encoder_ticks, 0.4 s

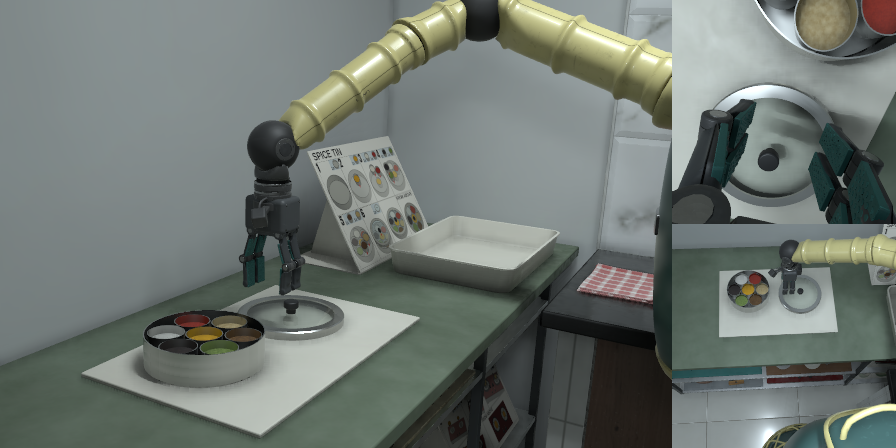R joints 113 15 48 89 118 58 -27, 797 3 102, -1 0 -100, 100 -10 -1, 63. Torso joints 711. Base. Camera 208 1082 498, 39 -89 -23, -91 -41 4
3336,2218,2592,3062,3388,2705,1739,63,711,0,0,2048

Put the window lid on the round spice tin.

3345,2273,2571,3102,3366,2697,1723,63,711,0,0,2048
